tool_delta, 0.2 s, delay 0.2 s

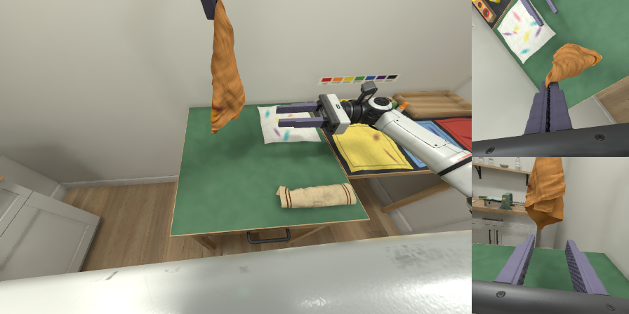R 138 314 378, -99 10 4, 4 0 100, 50. L -40 71 373, 23 93 30, -43 37 -82, 2. Base. Head -6 54. Camera 1322, 0 81 58, 100 0 0

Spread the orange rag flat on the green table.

R510494502503502500500 L500500500500499533502 B500500500 E499500
